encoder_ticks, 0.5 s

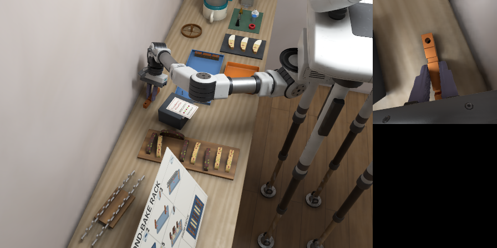R joints -32 101 106 90 96 89 -132, 808 -30 880, 10 37 -92, 96 -28 0, 16. Torso joints 640. Base. Camera 465 1083 2107, 10 -62 -77, -98 -18 2
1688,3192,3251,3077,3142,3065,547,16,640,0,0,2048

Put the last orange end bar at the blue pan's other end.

1622,3283,3159,3215,3104,3073,684,0,640,0,0,2048
